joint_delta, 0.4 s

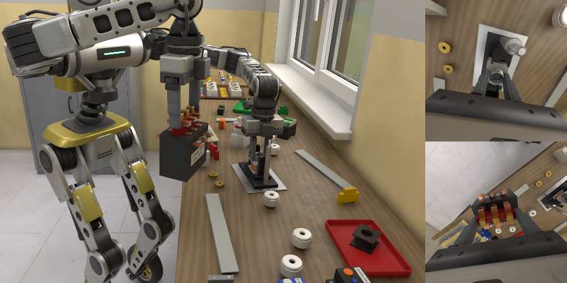R joints 104 24 -84 64 97 -106 23, 542 -159 287, 0 0 -100, -31 95 0, 80. L joints 79 33 -85 77 81 -88 5, 527 181 73, 0 0 -100, 63 78 0, 30. Torso joints 369. Base. Camera 976 -629 502, -56 73 -39, 78 62 3

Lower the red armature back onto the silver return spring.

R502500501500501498501490 L499501500502499501497518 B500500500
